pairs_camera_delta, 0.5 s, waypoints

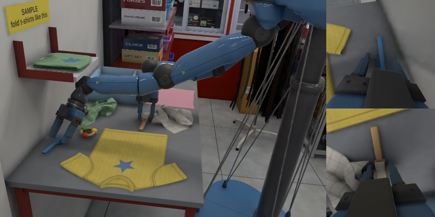R -79 37 1311, -9 97 24, -99 -12 9, 45. L -395 110 1092, -40 90 -18, -84 -28 46, 61. Base. Camera 1443, 7 -90 -43

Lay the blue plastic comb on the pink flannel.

R: position x=+0 y=+0 z=+0 | L: position x=+0 y=+3 z=+2 rotation rx=-0.3 ry=+1.1 rz=+0.8
